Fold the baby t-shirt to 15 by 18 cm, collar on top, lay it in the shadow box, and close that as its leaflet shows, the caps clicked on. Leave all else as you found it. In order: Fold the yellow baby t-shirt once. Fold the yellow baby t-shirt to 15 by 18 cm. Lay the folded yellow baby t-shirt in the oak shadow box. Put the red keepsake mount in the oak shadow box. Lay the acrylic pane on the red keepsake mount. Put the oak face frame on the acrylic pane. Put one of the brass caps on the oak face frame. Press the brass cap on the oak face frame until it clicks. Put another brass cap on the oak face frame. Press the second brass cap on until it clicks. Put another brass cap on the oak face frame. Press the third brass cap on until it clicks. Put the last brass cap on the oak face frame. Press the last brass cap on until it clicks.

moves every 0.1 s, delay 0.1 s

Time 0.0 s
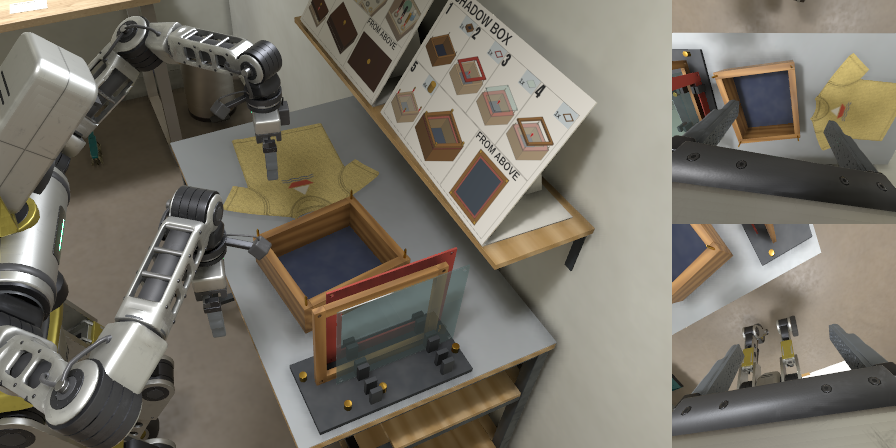C546 R454713408500600500519500402110e433670340 L470707494500600500481500598110e408663529

hold
B500500502
B500500508
B500500515
B500500523
B500500530
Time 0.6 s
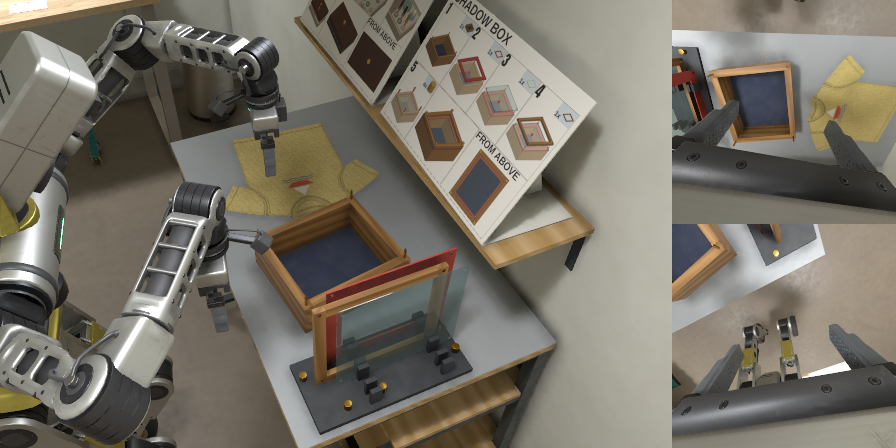C546 R455713413500600500523500403110e437670344 L467707499500600500477500597110e404663532

R500500501 L499500501 B500500537
B500500544
B500500550
B500500555
B500500561
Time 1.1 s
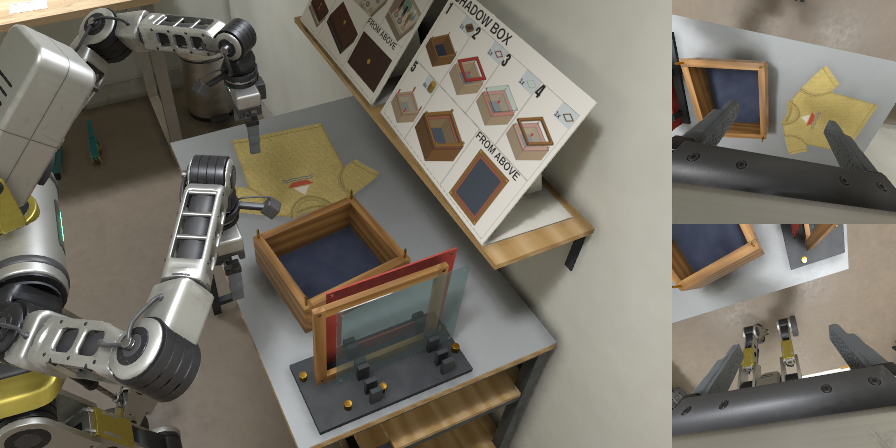C546 R457713430500600500540500408110e451670360 L454707518500600500460500592110e385663539

B500500566
R500500501 L500500501 B500500570
B500500573
B500500577
L499500500 B500500579
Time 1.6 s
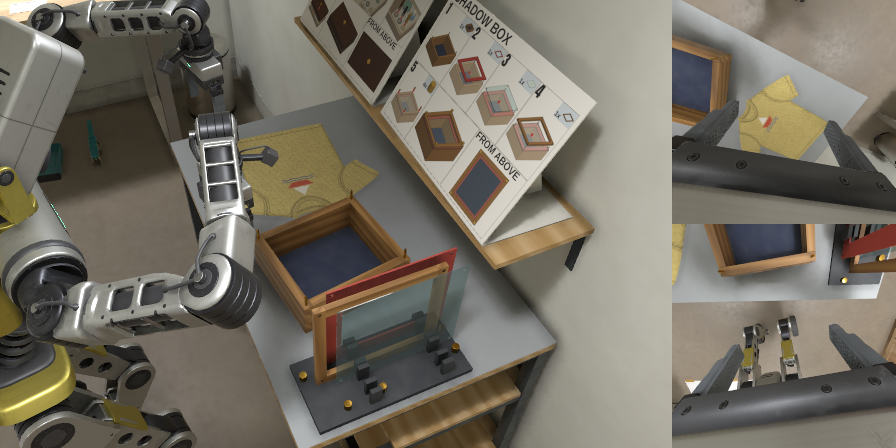C546 R454713458500600500563500423110e468670389 L427707541500600500437500577110e355663543

B500500580
B500500581
B500500582
B500500581
B500500580
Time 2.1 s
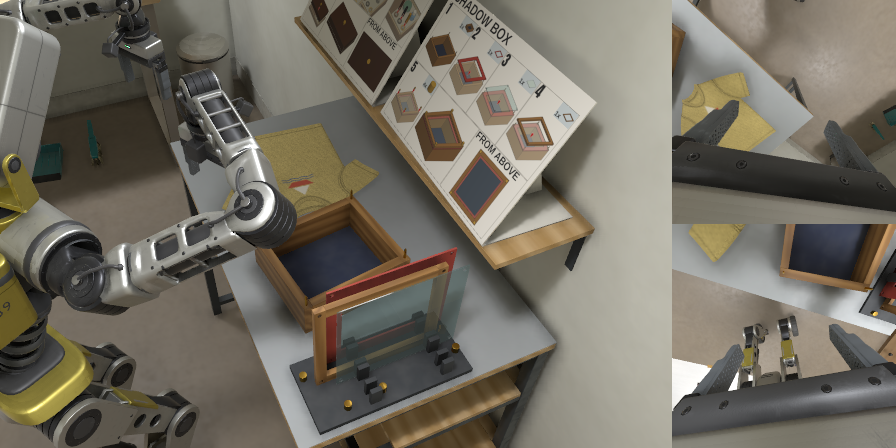C546 R441713488500600500584500446110e476670425 L389707558500600500416500554110e321663537

B500500578
B500500575
B500500572
B500500568
B500500564
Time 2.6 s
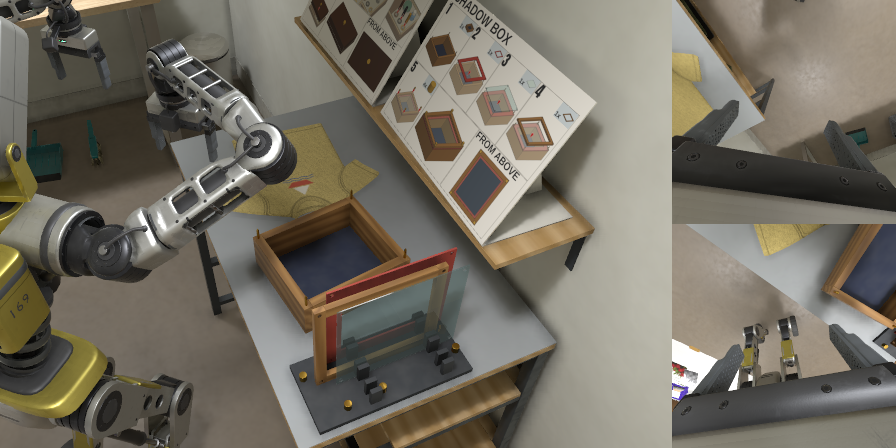C546 R422713509500600500596500472110e473670460 L353707562500600500404500528110e293663523

L501500500 B500500558
B500500553
B500500547
B500500541
B500500534
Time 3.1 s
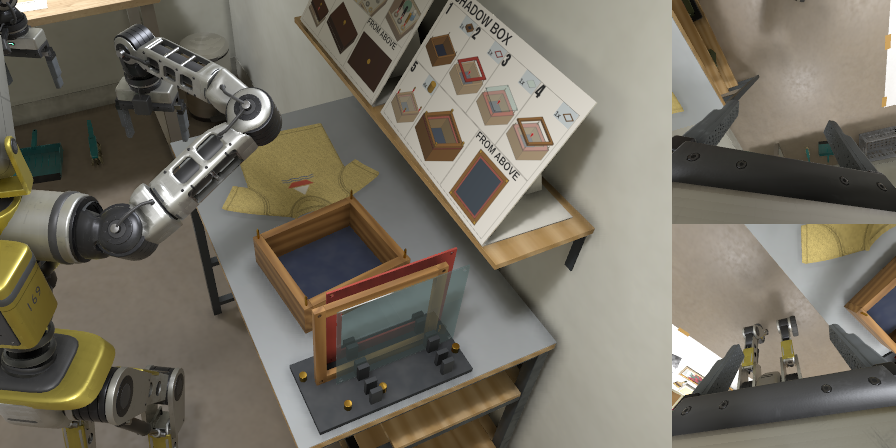C546 R406713521500600500600500492110e466670482 L328707559500600500400500508110e277663509

R501500499 L501500500 B500500526
B500500519
B500500512
R501500500 L501500500
B505500500
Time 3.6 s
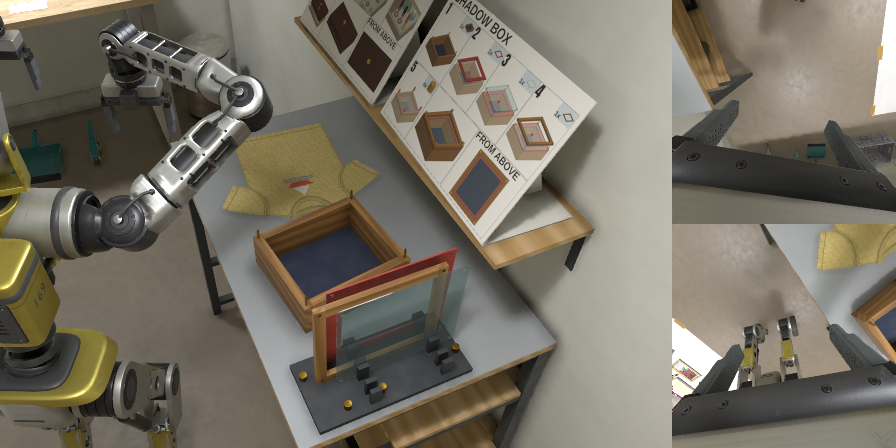C546 R400713524500600500600500498110e463670489 L320707557500600500400500502110e273663503

B514500500
B525500500
B535500500
B544500500
B551500500
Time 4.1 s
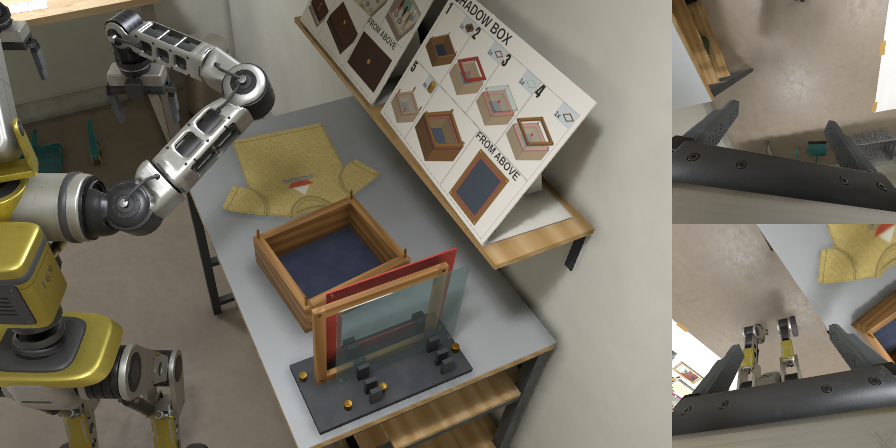C546 R401713539500600500600500498110e463670504 L320707572500600500400500502110e273663519

B557500500
B561500500
B564500500
B566500499
B566500499
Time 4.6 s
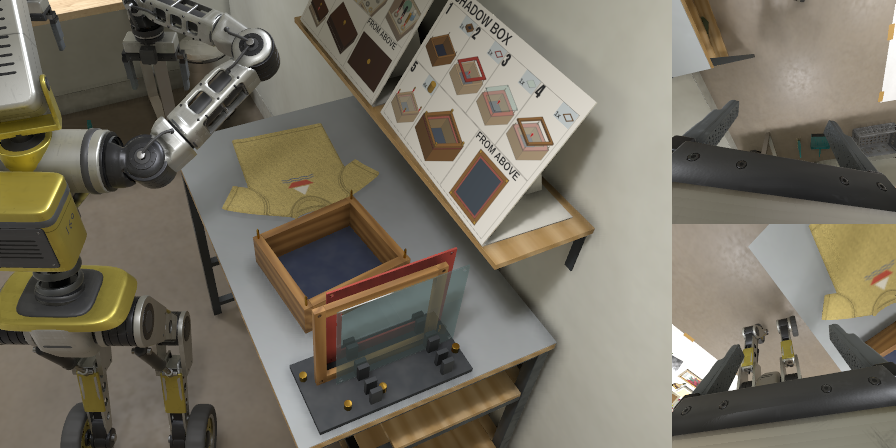C546 R402713573500600500600500498110e464670538 L321707606500600500400500502110e274663553

B564500500
B560500500
B555500500
B549500500
B542500500
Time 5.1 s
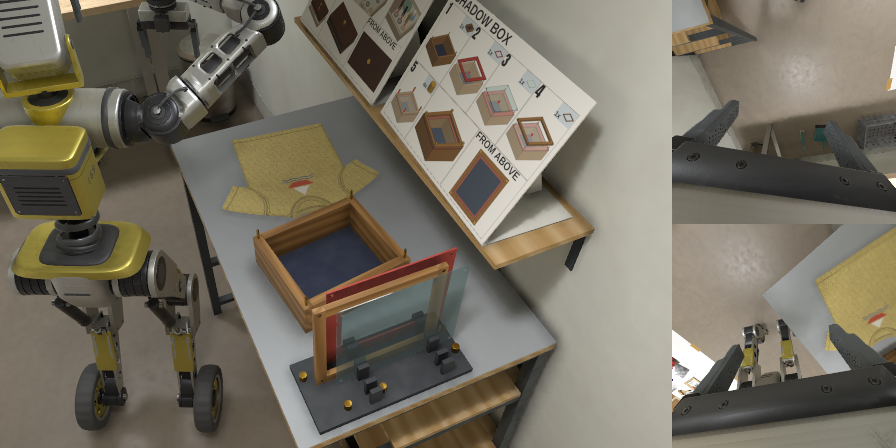C546 R402713606500600500600500498110e464670571 L322707639500600500400500502110e274663586

B533500499
B524500500
B514500500
B505500499
B500500494
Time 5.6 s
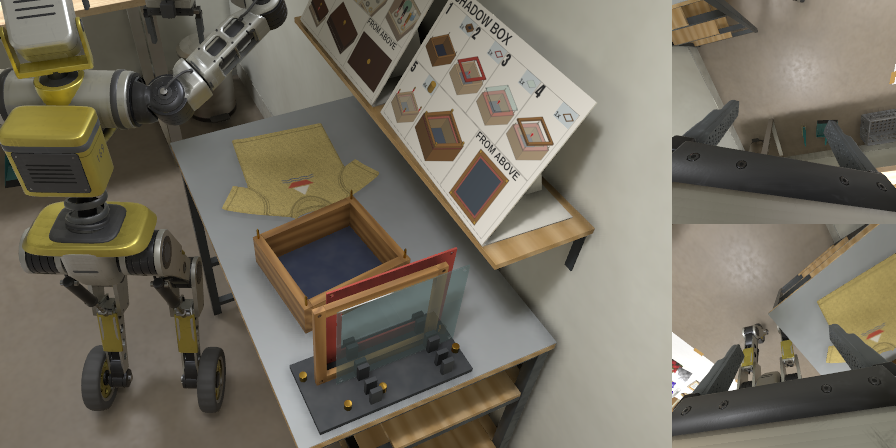C546 R403713617500600500600500498110e465670582 L322707651500600500400500502110e275663597

B499500487
B500500478
B500500470
L501500501 B500500462
B501500455
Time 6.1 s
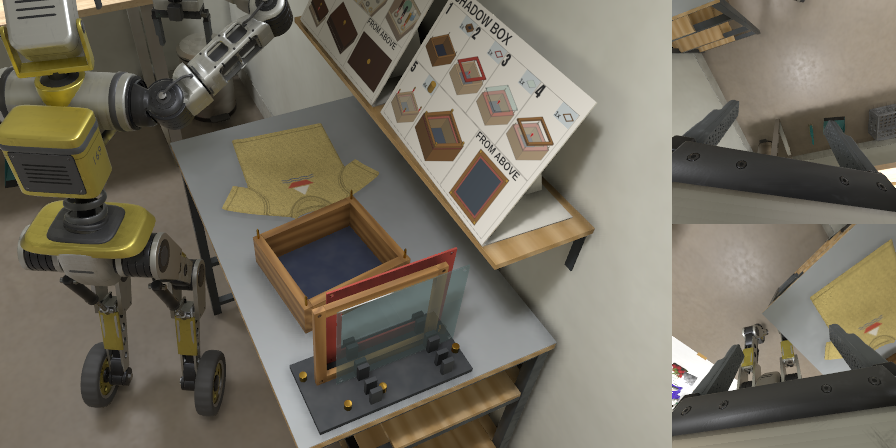C546 R411713612500600500599500488110e469670571 L334707653500600500401500512110e282663605

R501500500 L501500500 B501500448
R501500500 B500500442
B500500437
B500500432
B500500427
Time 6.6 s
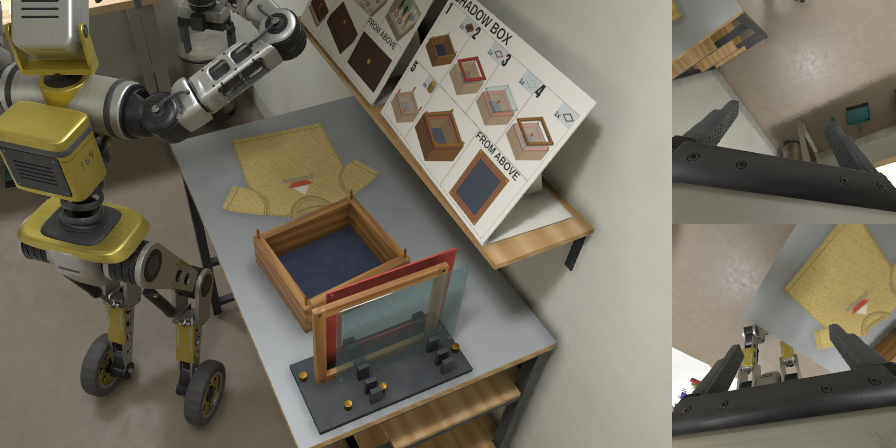C546 R430713598500600500594500466110e477670545 L364707655500600500406500534110e302663620

L501500500 B500500424
B500500422
B500500420
B500500419
B500500420
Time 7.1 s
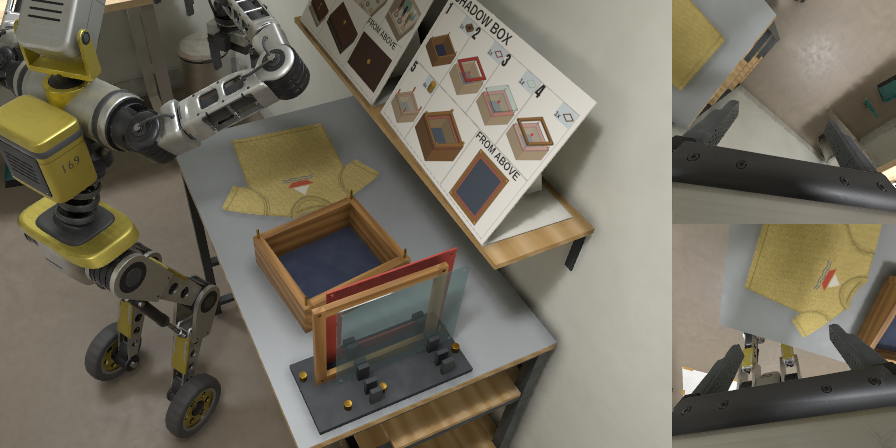C546 R448713573500600500579500439110e477670508 L403707648500600500421500561110e333663633

B500500421
B500500423
B500500425
B500500429
B500500433
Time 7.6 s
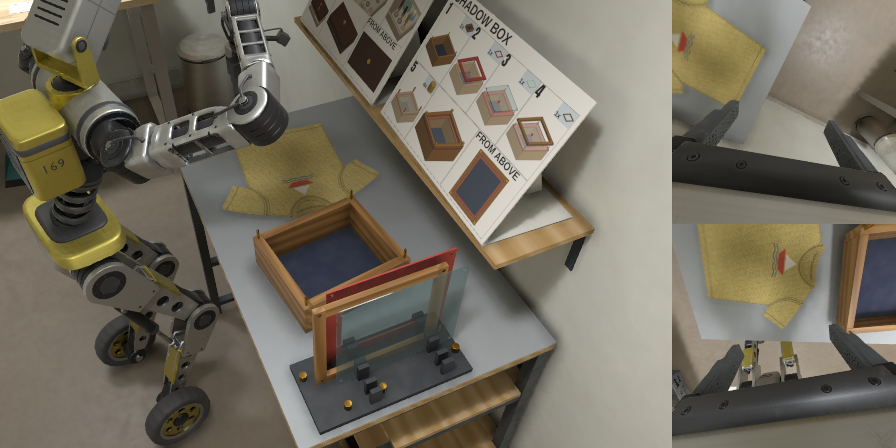C546 R457713545500600500558500419110e466670474 L436707629500600500442500581110e365663635

B500500439
B500500445
L499500501 B500500451
B500500457
B500500465
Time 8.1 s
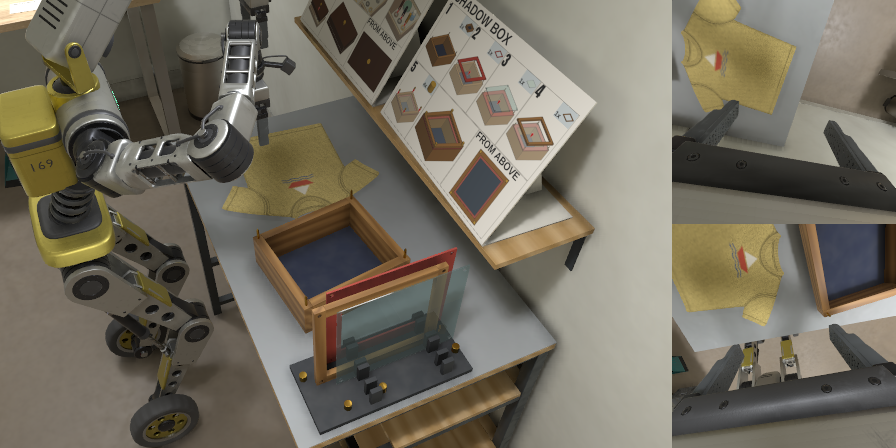C546 R459713524500600500540500408110e453670453 L456707611500600500460500592110e387663632

B500500473
R500500501 B500500481
B500500489
R500500501 L499500501
hold
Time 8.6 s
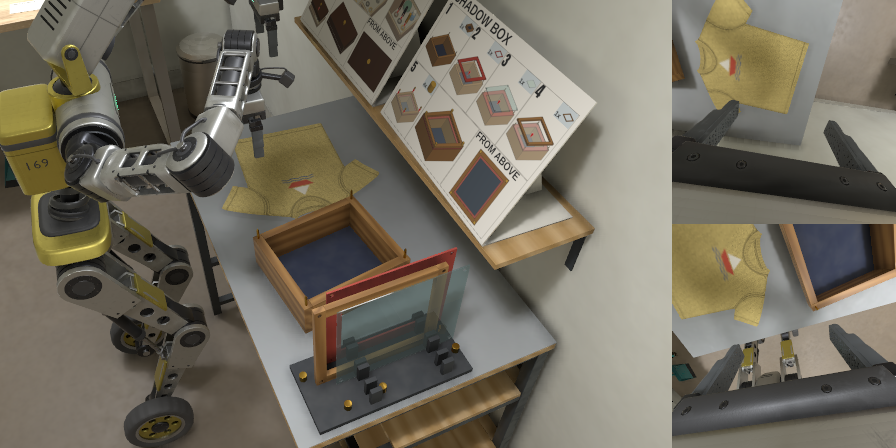C546 R459713517500600500534500406110e448670447 L461707605500600500466500594110e394663630

hold
hold
R501502503500504500500 L499505500500497500500
R501504507500508500493 L497511501500493500493
R502507511500512500500 L496517502500488500500
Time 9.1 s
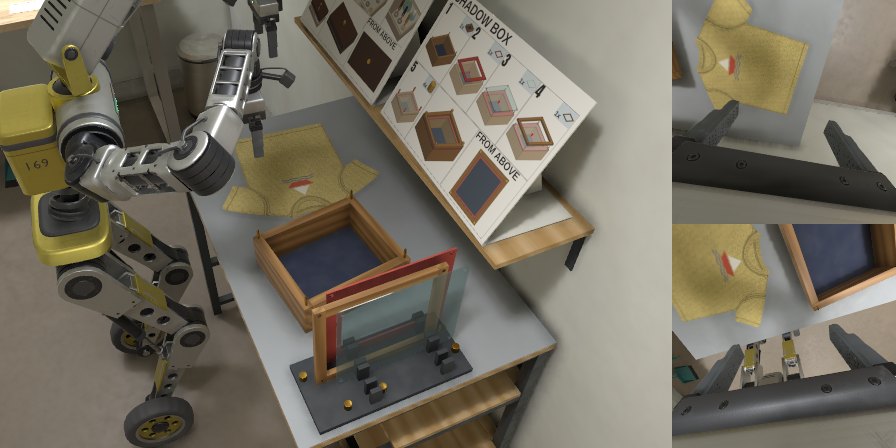C546 R459714519500600500529500404110e449670449 L460709605500600500461500592103e393664631

R503509513500515500488 L495520501500485500495
R503511513500516500500 L495522501500484500500
R503512513500516500495 L494523501500484500495
R503513513500516500500 L494523502500484500500
R503515512500516500495 L495522501500484500495
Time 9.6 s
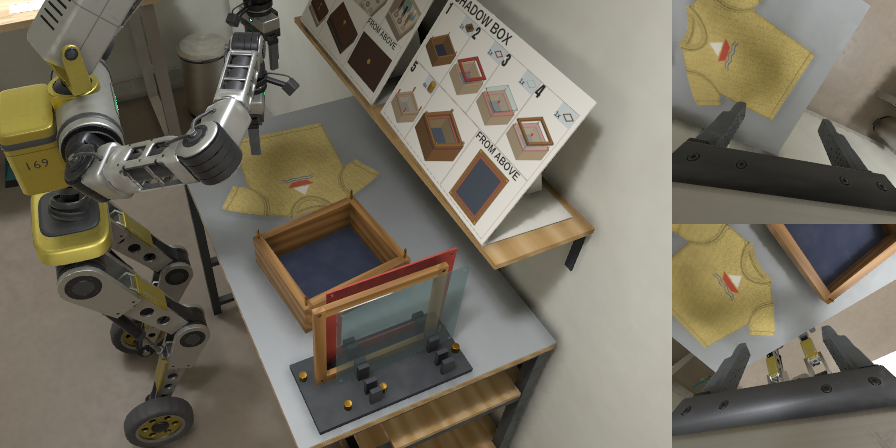C546 R461720526500600500499500400093e452670455 L457721606500600500435500576093e391667635

R503516511500517500500e502499510 L495522501500484500500e496502504
R503516510500517500496e502498510 L494523501500485500495
R503517510501516500500 L494522501500485500500
R504518510501516500495 L494522502500484500495
R504519509500516500500 L495522502500484500500
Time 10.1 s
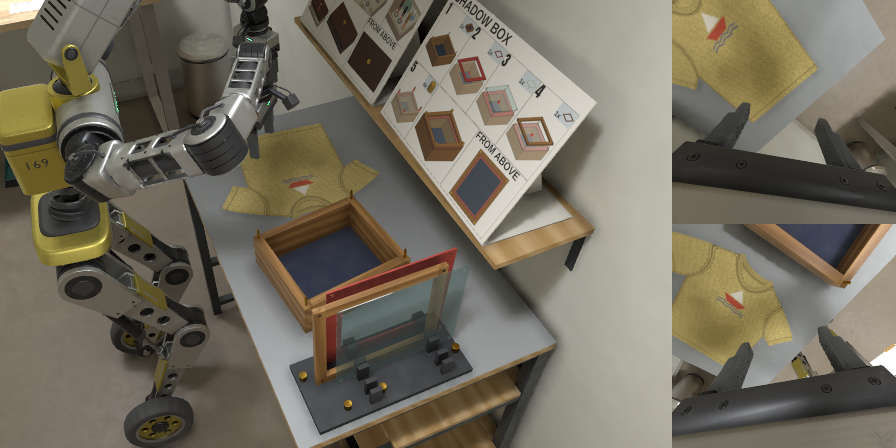C546 R463729532500600500467500406079e454670460 L454734607500600500415500553078e389669637

R503520509500516500495 L494523501500484500496
R503520508500516499500 L494523501500484500500
R503521507500516499495 L495523501499484500495
R503521506500517500500 L495522501500484500500
R503522506500517500495 L494522502500484500495
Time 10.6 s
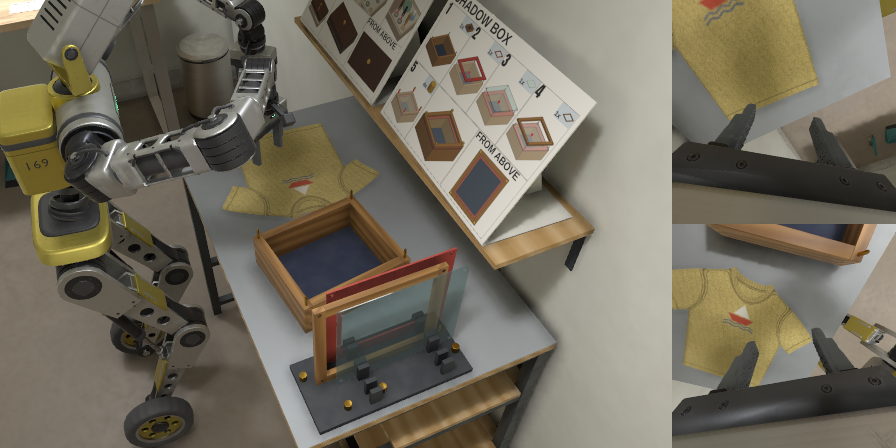C546 R464741536500600500439500421069e456673466 L451747607500600500403500524069e389673640

R503522505500516500500e503504508 L494522501500485500500
R504523505500516500496e503504508 L495522502500485500495e500512506
R504525505501516500500e504507508 L495522501500484500500
R503528504501516500495 L494523501500484500495
R503530503500516500500 L494523501500484499500e500513505
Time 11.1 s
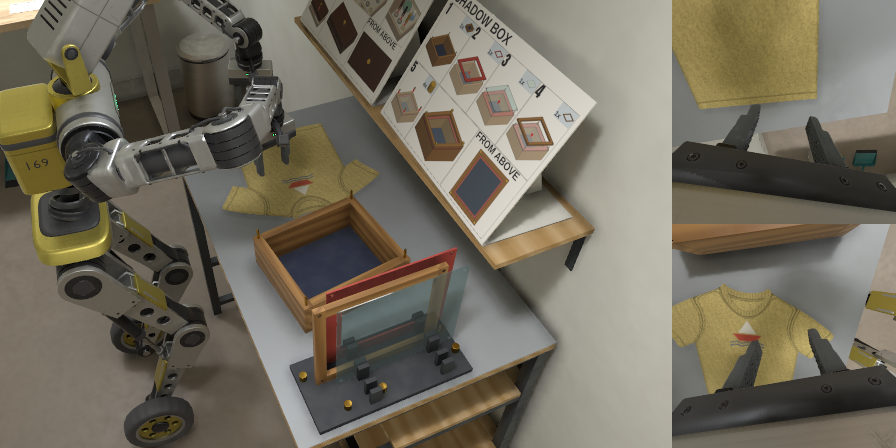C546 R466755539500600500417500444055e459677471 L448759608500600500400500494054e390678642

R503530503500516500496 L494522501500485500497e499517507
R503527503500514500500 L495519502500486500500e499513505
R502524502500512500500 L496516501500488500500
R501518501500509500500 L497512500500492500500
R501511500500506499500 L499508500500495500500
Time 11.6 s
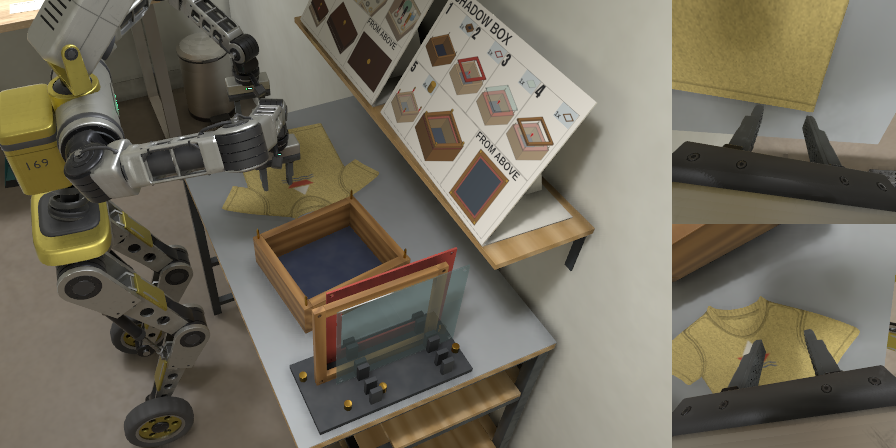C546 R468769540500600500406500466051e461684475 L445769609500600500404500471051e390684644

R501505500 L499504500
L499501500500499500500
R500500500
hold
R500501500
R500503500 L501503500
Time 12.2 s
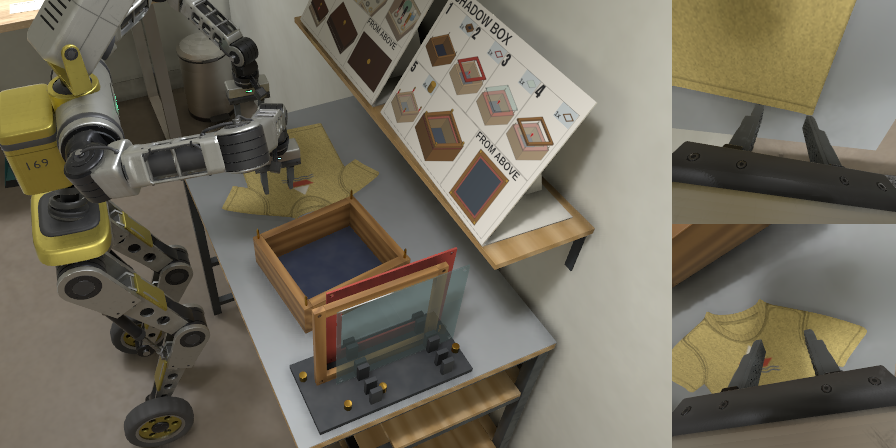C546 R468770540500600500405500468051e461684475 L445770609500600500405500468051e390684644

R500506500 L500506500
R500510500 L500510500e501509502
R500513500 L500513500e501515503
R499514500 L500515501e500513503
R500514500 L500514500
